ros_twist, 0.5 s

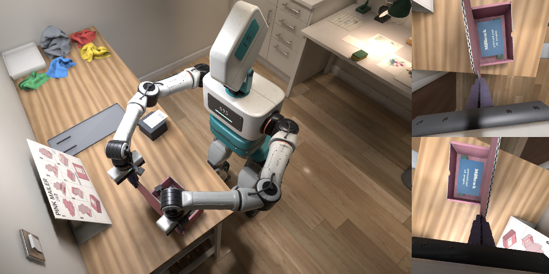R 592 -69 181, 0 0 -100, 100 7 0, 2. L 573 198 180, 0 0 -100, -100 -7 0, 2. Base. Camera 688 494 1157, -39 -44 -81, -73 69 -3

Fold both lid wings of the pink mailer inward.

right_twist: {linear: {x: -0.020, y: 0.003, z: 0.000}, angular: {x: 0.00, y: 0.00, z: -0.55}}
right_gripper: {position: 0.000}
left_twist: {linear: {x: -0.019, y: -0.004, z: -0.001}, angular: {x: 0.01, y: 0.00, z: 0.55}}
left_gripper: {position: 0.000}
cmd_vel: {linear: {x: 0.000, y: 0.000}, angular: {z: 0.000}}
